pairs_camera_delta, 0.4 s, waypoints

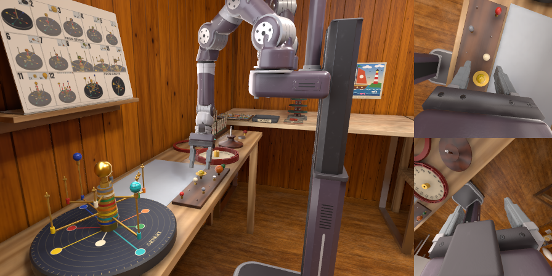R 309 -235 1458, 0 97 24, 75 -16 64, 94. L -28 107 1006, -11 98 -15, -96 -7 25, 54. Base. Camera 426, 0 -97 -24

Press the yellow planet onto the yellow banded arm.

R: position x=+0 y=+0 z=+0 rotation rx=+0.0 ry=+0.0 rz=+0.1 | L: position x=+6 y=+4 z=+29 rotation rx=-0.1 ry=+4.4 rz=+1.1 | base forward=+0 left=+0 turn_left=+0.0
